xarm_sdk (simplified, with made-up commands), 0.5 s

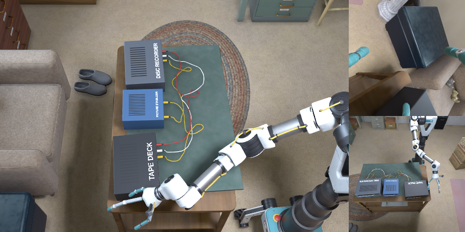R 889 -12 127, 70 4 -71, 44 -81 39, 155, tips 0 -87 199, 75 43 200, -70 38 201. Base. Camera 773 503 1785, -7 -50 -86, -99 10 2
arm.set_servo_cartesian([889.2, -12.1, 127.4, 151.2, -35.8, 46.3])
arm.set_gripper_position(755)
arm.move_thumb(0.0, -86.7, 199.5)
arm.move_index(74.5, 43.0, 199.5)
arm.move_middle(-69.7, 38.5, 201.0)
base.move(0.0, 0.0, 0.0)

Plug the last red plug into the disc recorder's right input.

arm.set_servo_cartesian([888.5, -24.8, 125.9, 150.1, -34.4, 46.9])
arm.set_gripper_position(849)
arm.move_index(74.7, 43.2, 199.4)
arm.move_middle(-103.5, 70.6, 182.6)
base.move(0.0, -0.1, 0.0)
